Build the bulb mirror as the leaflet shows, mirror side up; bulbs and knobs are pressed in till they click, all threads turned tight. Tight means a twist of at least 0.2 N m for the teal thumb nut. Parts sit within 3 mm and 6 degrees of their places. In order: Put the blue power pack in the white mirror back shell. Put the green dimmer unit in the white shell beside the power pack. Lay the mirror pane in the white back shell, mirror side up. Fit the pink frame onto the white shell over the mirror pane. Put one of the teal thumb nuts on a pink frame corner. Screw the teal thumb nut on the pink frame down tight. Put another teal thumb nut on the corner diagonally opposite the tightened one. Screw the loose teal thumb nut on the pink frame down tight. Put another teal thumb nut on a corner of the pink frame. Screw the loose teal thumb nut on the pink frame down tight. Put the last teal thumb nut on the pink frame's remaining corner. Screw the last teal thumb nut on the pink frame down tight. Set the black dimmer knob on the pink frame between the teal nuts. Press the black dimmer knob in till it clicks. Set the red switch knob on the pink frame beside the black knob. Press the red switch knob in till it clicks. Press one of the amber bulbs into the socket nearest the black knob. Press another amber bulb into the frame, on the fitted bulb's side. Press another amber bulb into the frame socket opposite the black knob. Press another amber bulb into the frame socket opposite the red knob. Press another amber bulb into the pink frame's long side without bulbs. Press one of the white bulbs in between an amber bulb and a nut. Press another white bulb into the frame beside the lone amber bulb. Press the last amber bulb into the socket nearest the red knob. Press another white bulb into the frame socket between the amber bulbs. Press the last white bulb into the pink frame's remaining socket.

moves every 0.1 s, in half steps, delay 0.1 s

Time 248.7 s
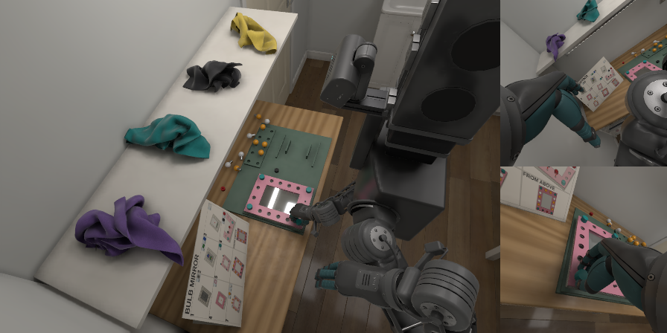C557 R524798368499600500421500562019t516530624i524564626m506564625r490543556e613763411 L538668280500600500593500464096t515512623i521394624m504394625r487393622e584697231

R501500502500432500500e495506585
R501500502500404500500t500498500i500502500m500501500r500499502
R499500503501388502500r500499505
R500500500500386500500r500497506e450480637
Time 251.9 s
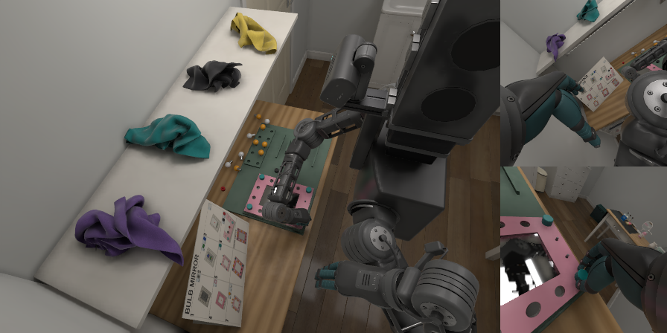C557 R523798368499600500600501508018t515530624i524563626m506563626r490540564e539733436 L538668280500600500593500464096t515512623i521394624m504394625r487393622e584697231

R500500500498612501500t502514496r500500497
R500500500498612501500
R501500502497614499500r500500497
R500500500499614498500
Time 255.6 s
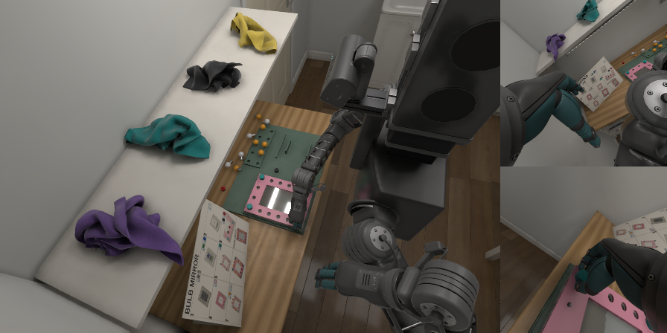C557 R523798368499600501477501403027t515526624i524567625m507568625r490540566e582750464 L538668280500600500593500464096t515512623i521394624m504394625r487393622e584697230

R497500499499386498500
R499498496499386498500
R497498499499386498500
R497500499499386498500
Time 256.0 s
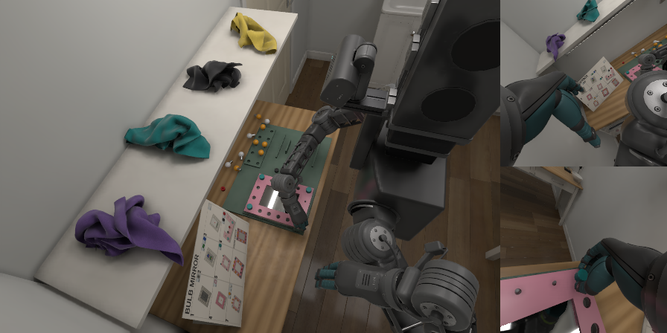C557 R523798368498600500546501411027t515526624i524567625m507568625r490540566e561742460 L538668280500600500593500464096t515512623i521394624m504394625r487393622e584697230

R499500498501386497500
R499498498502384499500
R499498498502384499500
R499500498502386499500
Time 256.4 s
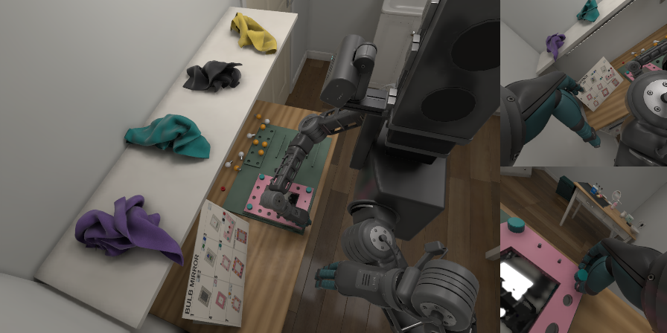C557 R523798368499600499597501474027t515526624i524567625m507568625r490540566e544736444 L538668280500600500593500464096t515512623i521394624m504394625r487393622e584697230

R499500498502394499500
R500498500502432499500
R500498500503474501500
hold
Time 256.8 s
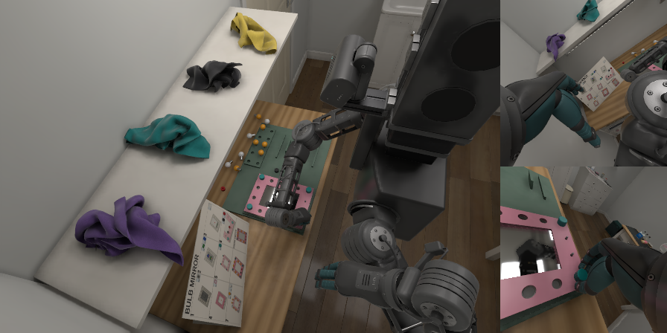C557 R523798367500600499590500544027t515526624i524567625m507568625r490540566e536730432 L538668280500600500593500464096t515512623i521394624m504394625r487393622e584697230

hold
R500500500500502500500t500505500i500496500m500495500
R500500500500506500500
R500500500500518500500t500505500i500496500m500495500
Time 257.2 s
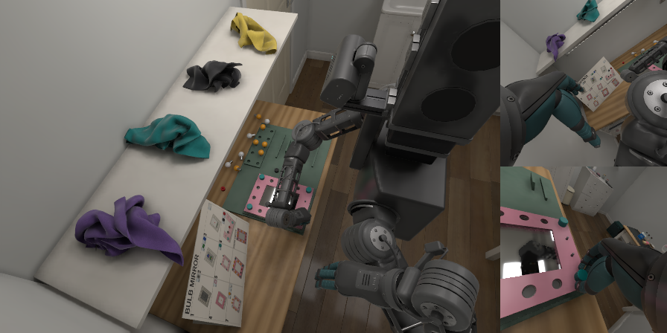C557 R523798368499600500590501543022t515528624i524566625m507566625r490540566e536730431 L538668280500600500593500464096t515512623i521394624m504394625r487393622e584697230

R500500500500536500500t499500500i499500500m500499500e507506519
R500502500500568500500t501510497i499495499m499495498r500500499
R501502502500596500500t503521493i499490497m499491496r500500497
R501500502497610499500t504525491i499487496m499488495
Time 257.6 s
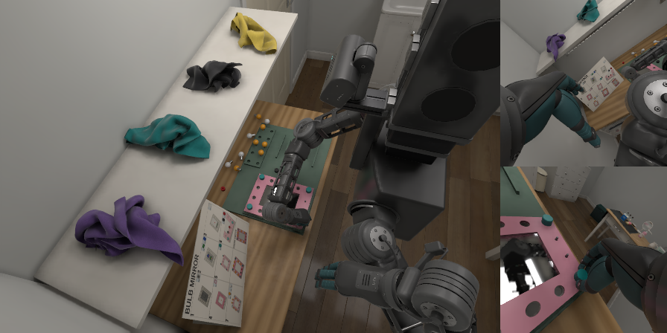C557 R523798367499600500598501517019t514530624i523565625m506564625r490540566e538732435 L538668280500600500593500464096t515512623i521394624m504394625r487393622e584697230

R501500502497612499500t504526490i498487496m500489495r500500497
R501500502500612500500r500500497
R503500501500612500500e575524579
R503500501500612500500i498487495r500500497
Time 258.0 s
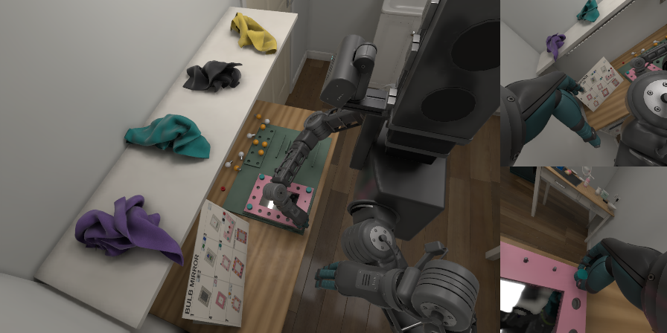C557 R523798368499600501574501433016t514532624i524563625m507562625r490540561e551740451 L538668280500600500593500464096t515512623i521394624m504394625r487393622e584697230

R503500501498614501500t505525490
R503500501498614501500m499489495r500501497
R504500501498612501500
R504500499498612501500e606542504
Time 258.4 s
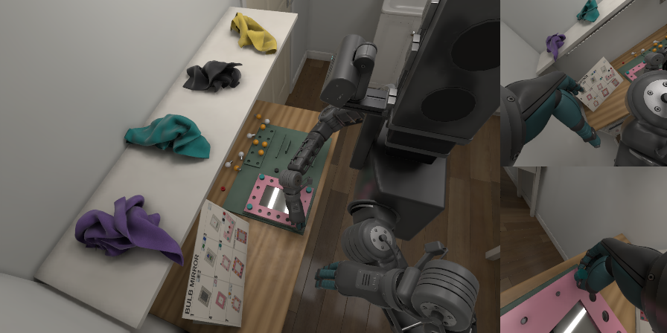C557 R523798368500600501502501400016t513532624i524563625m506563625r490541558e568744464 L538668280500600500593500464096t515512623i521394624m504394625r487393622e584697231

R504498499498612501500t507525490r500501499
R501498497500614500500
R499498498501614502500t513525490i498489496m499486494r500501499
R499498498501616502500
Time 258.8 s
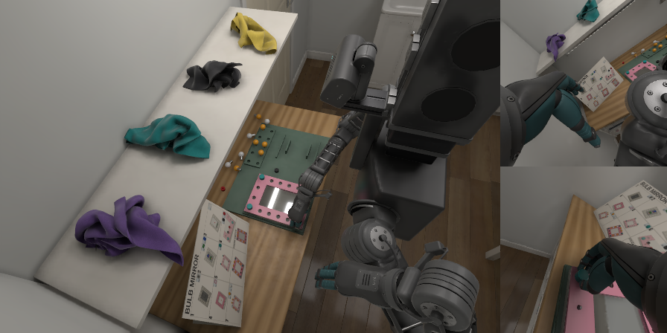C557 R524798368501600500429500430015t507533623i525561624m506564625r490542557e590754461 L538668280500600500593500464096t515512623i521394624m504394625r487393622e584697230

R498498501503608501500t516524491i497491497m499485494r500501499
R496496501503570501500t518524491
R495496504503530501500m500483493
Rt520524490
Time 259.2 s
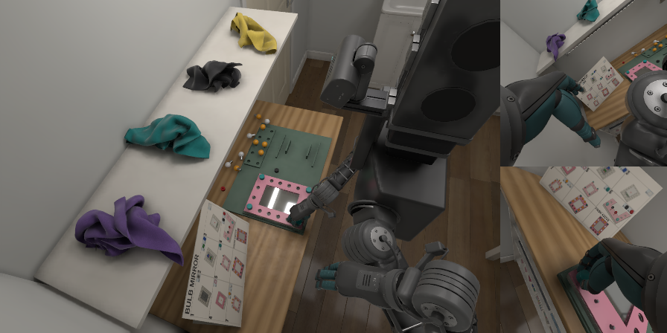C557 R524798367500600499402500482013t506534622i525559624m506565625r490543556e607762441 L538668279500600500593500464096t515512623i521394624m504394625r487393622e584697230

hold
R498498505503510501500t521525490m498483492
R498498505503548501500
R497498503502582499500
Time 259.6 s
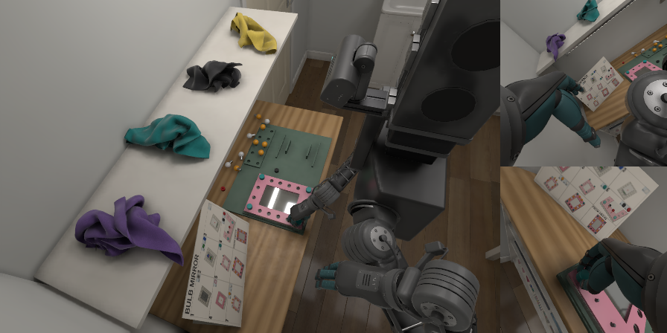C557 R524798367500600499401500485014t507534623i525559624m507565625r490543556e608763440 L538668280500600500593500464096t515512623i521394624m504394625r487393622e584697230

R498498505500566500500
R496498508502530499500
R500498513t503515494i498493498m500478491
R507500508502502499500t491510496m500486495
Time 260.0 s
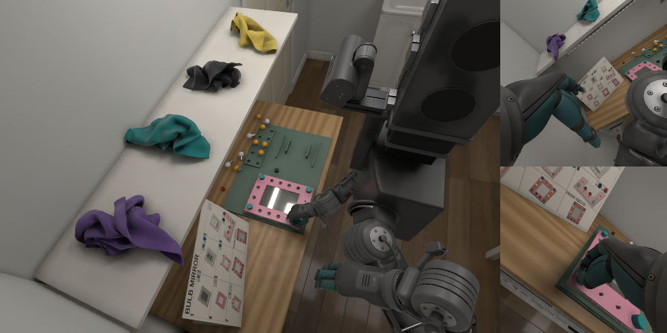C557 R522798367499600499403499525000t529552616i523557623m505561624r490543556e612764425 L538668279500600500593500464096t515512623i521394624m504394625r487393622e584697230

hold
Rt490507498i499491497m499487495
R510502505501506497500t490507497i499490496
R510502505501546497500t490508497i499489496m499486494e503498450
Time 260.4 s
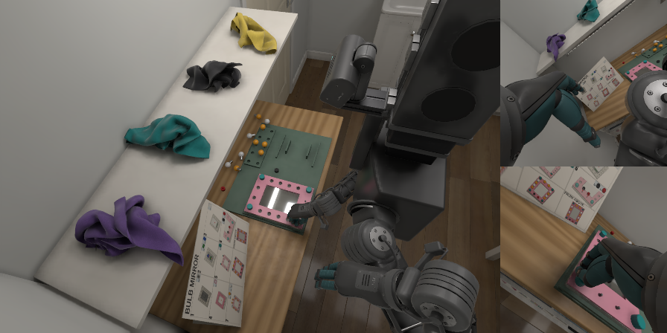C557 R522798367498600499403499526000t528552617i523557624m507560625r490543556e612764425 L538668279500600500593500464096t515512623i521394624m504394625r487393622e584697230

R510504503501580497500e503496408
R511504502501564497500t490509496m498486493
Ri498488496m499485493
hold
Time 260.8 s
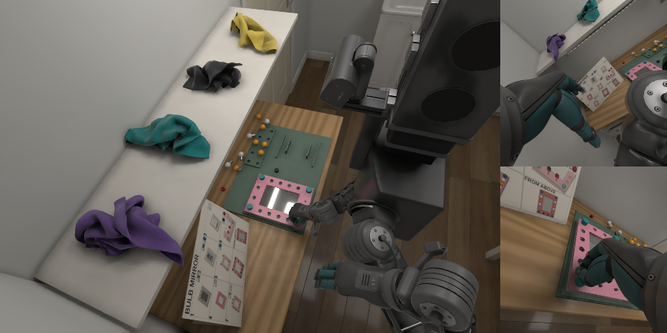C557 R522797368498600499422499562000t528552618i523557625m506558625r490543556e612764412 L538668280500600500593500464096t515512623i521394624m504394625r487393622e584697231

hold
Rt495505498i499490496m499489494r500500501
R514504497501500496500t493491503i501500499m499498498r500498504
Rt490475506i501511500m500510499r500497507
Rt490471507i501512500m500513500r500499505
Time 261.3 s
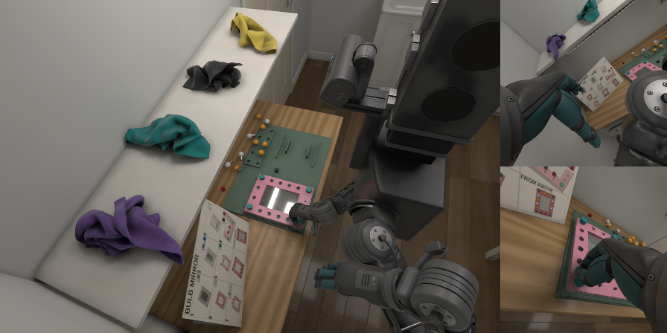C557 R522797368498600500422499563000t529552618i522558625m507559625r490542557e612763411 L538668280500600500593500464096t515512623i521394624m504394625r487393622e584697230

Rt488464508i501512501m500513501r500499506
Rt486463506m500506501
Rt484467503
Rt492494500r500500501
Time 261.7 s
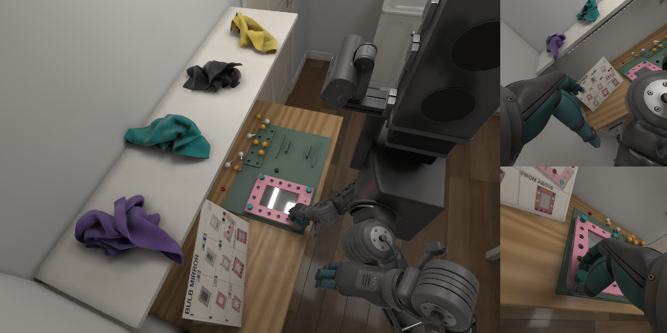C557 R524798368499600500422500563041t517516625i524572625m507572625r490540565e613763411 L538668280500600500593500464096t515512623i521394624m504394625r487393622e584697230

Rt499508500
Rt502512500
R499484503t503508500
R498460507
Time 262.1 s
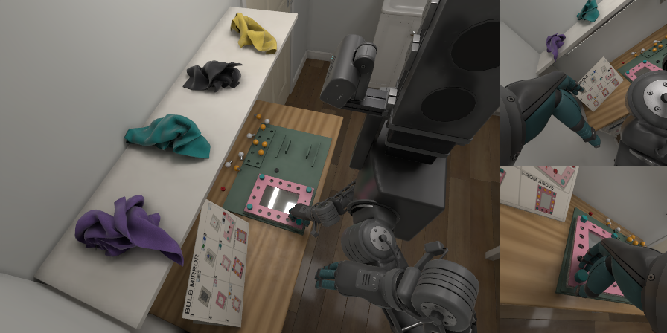C557 R524798368500600500422500562037t514520624i524572626m507572625r490540566e613763411 L538668280500600500593500464096t515512623i521394624m504394625r487393622e584697231

R491458535500504500500
R480480575500512500500
R474500610502518499500
R470510624502520499500e499504549
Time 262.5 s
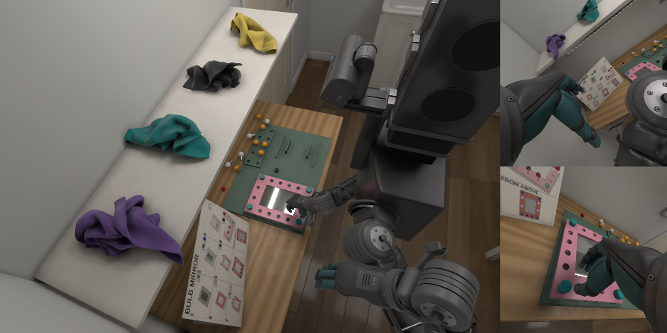C557 R521792379499600500425500567035t515522625i524572626m507572625r490540566e613764413 L538668280500600500593500464096t515512623i521394624m504394625r487393622e584697230

R470512628500520500500e498502552
R469510631500522500500e496500546
R470510628502522499500e493500541
R467512627503520501500e485500552
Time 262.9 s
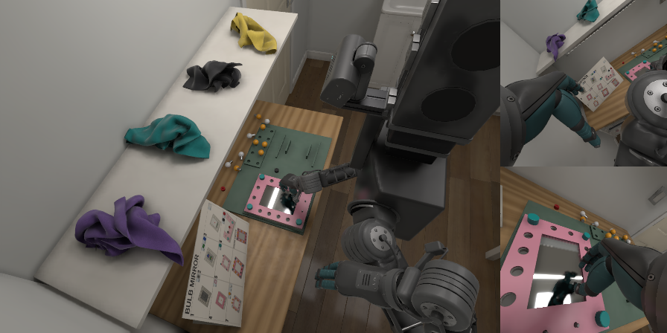C557 R515794406500600500437500577035t515522625i524572626m507572625r490540566e613764423 L538668280500600500593500464096t515512623i521394624m504394625r487393622e584697231

R469512626503520501500e482498556
R470510624502520499500e481496547
R474508605500518500500
R479508582500514500500
